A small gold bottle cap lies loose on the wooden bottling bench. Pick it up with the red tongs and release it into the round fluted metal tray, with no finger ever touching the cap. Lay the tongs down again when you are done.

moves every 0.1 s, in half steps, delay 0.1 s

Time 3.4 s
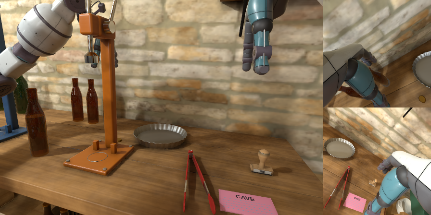C514 R544500343500600500531500595119t521486652i530630654m506630655e532523236 L438505452500600500469500405119t521514652i530370654m506370654e340521426

hold
R498506503500496500500t500503501i500497501m500496500
R494514508500488500500t500507501i500493501m500493500
R492524514500478500500t500510501i500490501m500490500
R487534520500470500500t500510500i500490500m500490500
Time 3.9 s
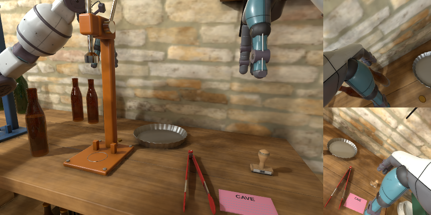C514 R543503345501600500523500597108t521494653i530621655m506623654e532524236 L438505452500600500469500405119t521514652i530370654m506370654e340521426

R485540524500466500500t500510500i500491500m500489500
R485542526502464501500t500510500i500490500m500489500
R485544526502462501500t500511500i500490500m500489500
R485544524502462501500t500511500i500490500m500490500
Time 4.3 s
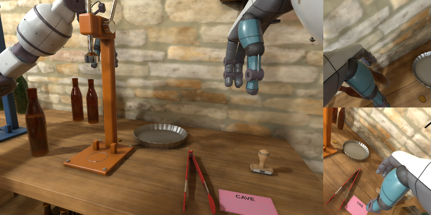C514 R539511350501600500496500600082t521507653i530608655m506609654e531525236 L439505452500600500469500405119t521514652i530370654m506370654e340521426

R483542525500462500500t500503500i500500499m500499500
R483542525499464502500t500511500i500495500m500497500
R483544525500464503500t500501500i500498500m500497500
R483544525502462501500t500501500i500498500m500499500
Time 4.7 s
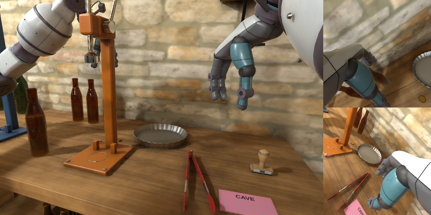C514 R536521356500600500469500595066t521516653i530603655m506603655e532524237 L439505452500600500469500405119t521514652i530370654m506370654e340521426

R483542525500462500500t500509499i500492499m500495499
R483542525500464500500t500499500i500499500m500498500
R483542525502464501500t500504500i500496500m500497500
R485542526502462501500t500495500i500503500m500501500
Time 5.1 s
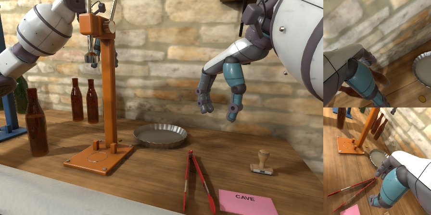C514 R532530361500600500444500583062t521518653i530599655m506600654e533519240 L439505452500600500469500405119t521514652i530370654m506370654e340521426

R485544526500462500500i500502500m500501500
R483544525500464500500
R483542525500464500500
R483542525500462500500
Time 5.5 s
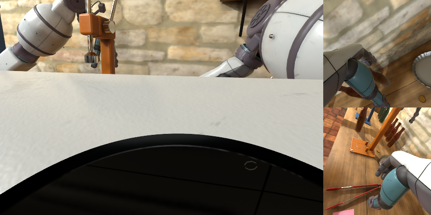C514 R529539367500600500423500564066t521515653i530601654m506601654e535511246 L439505452500600500469500405119t521514652i530370654m506370654e340521426

R483542525500462500500
R483542525500464500500
R485546526500464500500e507464550
R483552525500462500500
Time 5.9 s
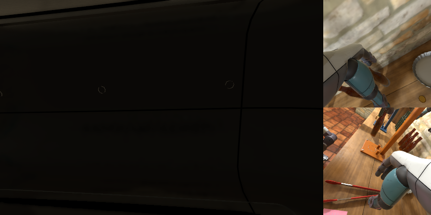C514 R525548372500600500408500540066t521515653i530601654m506601654e537502256 L438505452500600500469500405119t521514652i530370654m506370654e340521426

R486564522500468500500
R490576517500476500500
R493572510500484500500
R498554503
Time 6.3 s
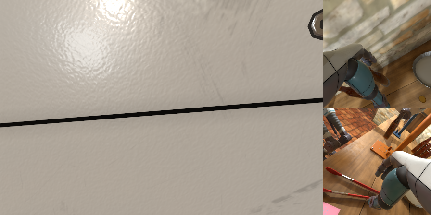C514 R523563376500600500402500521066t521515653i530601654m506601654e537498266 L439505452500600500469500405119t521514652i530370654m506370654e340521426

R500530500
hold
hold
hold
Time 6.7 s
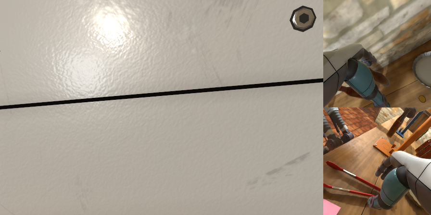C514 R523567376500600500402500521066t521515653i530601654m506601654e537499266 L438505452500600500469500405119t521514652i530370654m506370654e340521426

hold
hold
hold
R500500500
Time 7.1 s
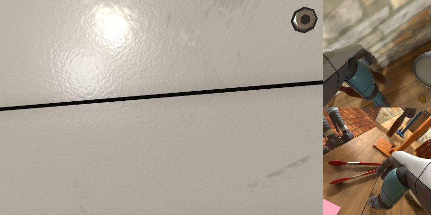C514 R523567376500600500402500521066t521515653i530601654m506601654e537499266 L439505452500600500469500405119t521514652i530370654m506370654e340521426

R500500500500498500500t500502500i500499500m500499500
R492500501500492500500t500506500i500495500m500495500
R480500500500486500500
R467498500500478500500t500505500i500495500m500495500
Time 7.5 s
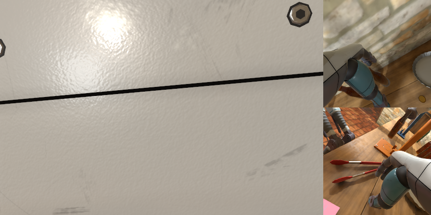C514 R521567376500600500401500515057t521519653i530597655m506597654e537498267 L439505452500600500469500405119t521514652i530370654m506370654e340521426

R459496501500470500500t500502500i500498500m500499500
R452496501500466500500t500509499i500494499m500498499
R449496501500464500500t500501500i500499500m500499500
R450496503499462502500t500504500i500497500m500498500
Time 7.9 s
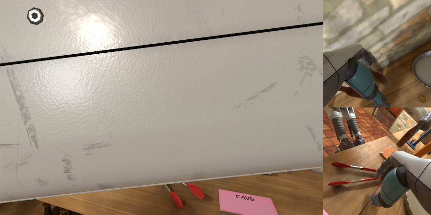C514 R511566376500600501400500491048t522525653i530592654m506595654e537494274 L439505452500600500469500405119t521514652i530370654m506370654e340521426

R450498503497464500500t500496501i500502501m500500501
R454498501498466499500
R459498501500470500500t500497500
R470508500499478502500
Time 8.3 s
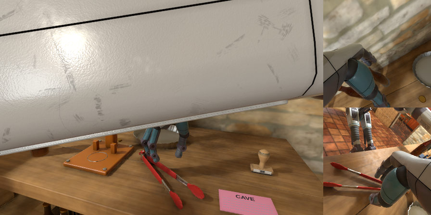C514 R501566376500600500406501466052t521522653i530594655m506595655e536490282 L439505452500600500469500405119t521514652i530370654m506370654e340521426

R483522500499488502500
R493532500
R498534499500498500500
R500532500
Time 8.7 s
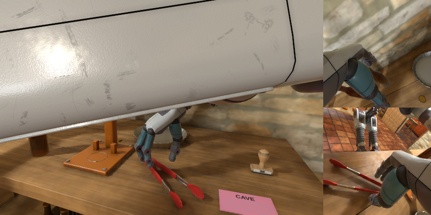C514 R499572376500600500408500461052t521522653i530594655m506595655e536490286 L439505452500600500469500405119t521514652i530370654m506370654e340521426

R500528500
R500518500
hold
hold
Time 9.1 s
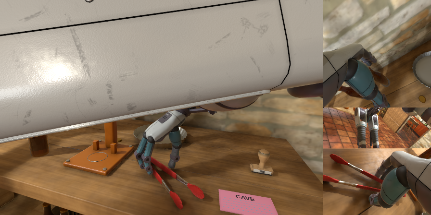C514 R499576376500600500408500461053t521522653i530594655m506595655e536491286 L439505452500600500469500405119t521514652i530370654m506370654e340521426

Rm500499499
Rm500498499
R493502502500496500500
R485504504500494500500
R486502505500494500500
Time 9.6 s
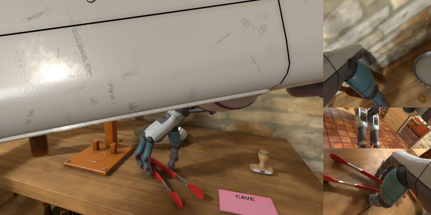C514 R497576376500600500409500458052t521522653i530594655m506594654e536491288 L439505452500600500469500405119t521514652i530370654m506370654e340521426

Rm500501500
R500500500
hold
hold
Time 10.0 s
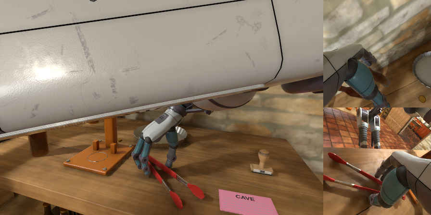C514 R497576377500600500410500457052t521522653i530594655m506594654e536490289 L439505452500600500469500405119t521514652i530370654m506370654e340521426

R500502500
R500506500
R500508500
R500508500
R500508500
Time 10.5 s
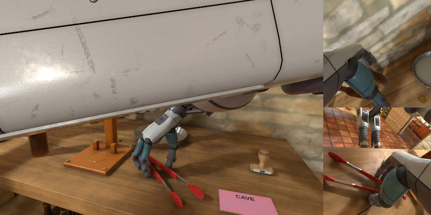C514 R497578377500600500410500457052t521522653i530594655m506594654e536491289 L439505452500600500469500405119t521514652i530370654m506370654e340521426

R500500500
hold
hold
hold
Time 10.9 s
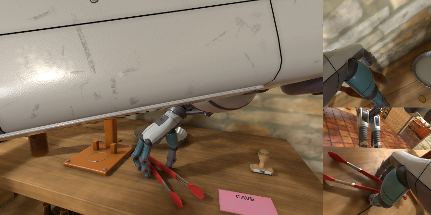C514 R497578377500600500410500457052t521522653i530594655m506594654e536491289 L439505452500600500469500405119t521514652i530370654m506370654e340521426

hold
Ri500500499
Rt500501500i500498499
R500498500t500504500i500495500m500496501
R500496500500502500500t500505500
Ri500496500m500496500
Rt500504500i500495500m500494500
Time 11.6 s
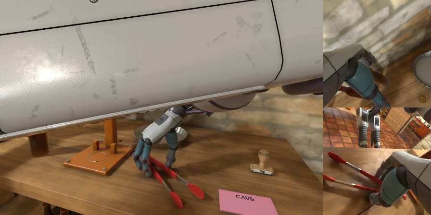C514 R497577377500600500409500458043t522526653i530589655m506591655e536491288 L439505452500600500469500405119t521514652i530370654m506370654e340521426

R502500501t500503500i500495500
Rt500503500i500495500m500495500
Rt500504500i501500500m500494500
Rt500502500i500498500m500499500
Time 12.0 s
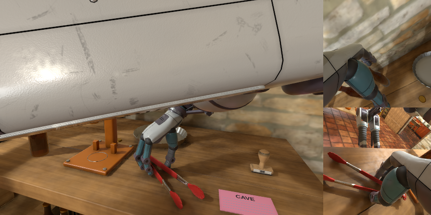C514 R497577377500600500409500458036t522528653i530585655m506585655e536491289 L439505452500600500469500405119t521514652i530370654m506370654e340521426

Rt501516496i500489497m500495498
Rt502529492i499480494m500491496
Rt503534489i499478493m500488496
Rt502523492m500491497
Rt501518494i500483495m500490497
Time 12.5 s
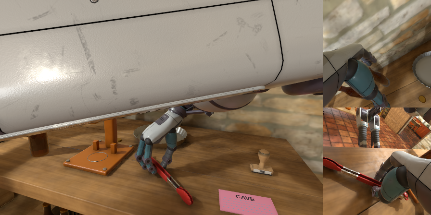C514 R497577377500600500409500458008t523547649i529574652m506577652e536491289 L439505452500600500469500405119t521514652i530370654m506370654e340521426

Ri500483494m501490497
Rt501520493i500482494m501489497
Rt501524491i500482494m501489497
Ri500481493m500489496
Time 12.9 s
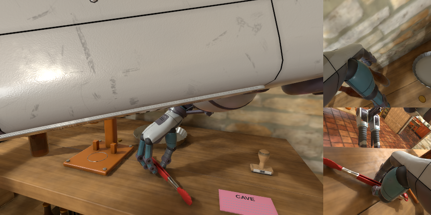C514 R497577377500600500409500458007t523545651i529571653m506574653e536491289 L439505452500600500469500405119t521514652i530370654m506370654e340521426

Rt501526490i500480493m500488496
hold
hold
R500482500
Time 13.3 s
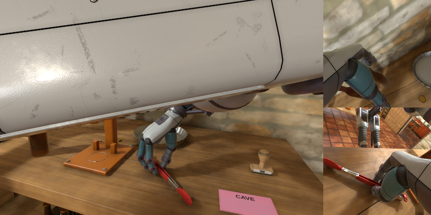C514 R497577377500600500409500458007t523544651i531570654m506573654e536491289 L439505452500600500469500405119t521514652i530370654m506370654e340521426

R500466500t501528488i498481491m501488494
R498456499
R498454499
R500458500
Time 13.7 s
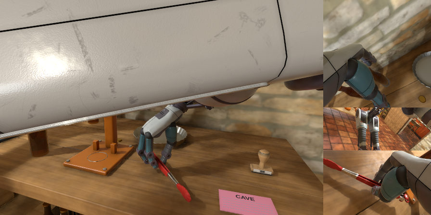C514 R497570377500600500409500458007t523544651i529570654m506572653e536489287 L439505452500600500469500405119t521514652i530370654m506370654e340521426

R502468501500500500500t500528489m500490496
R502482501
hold
hold
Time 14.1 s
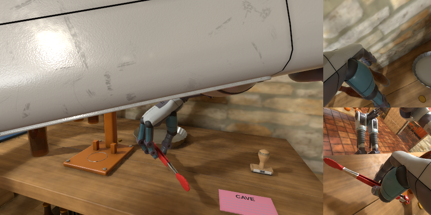C514 R497565377500600501409500458007t523545652i529571654m506572654e535488286 L439505452500600500469500405119t521514652i530370654m506370654e340521426

R499484512500502500500
R500468530500506500500
R500464560503512500500
R500472586504516501500
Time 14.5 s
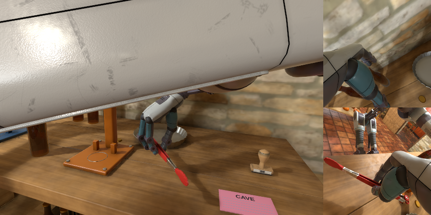C514 R497560383500600501407500462007t523545652i529571654m506572654e534485290 L439505452500600500469500405119t521514652i530370654m506370654e340521426

R503480602507520500500
R503484608507520500500
R502484610507522500500
R501484608507522500500
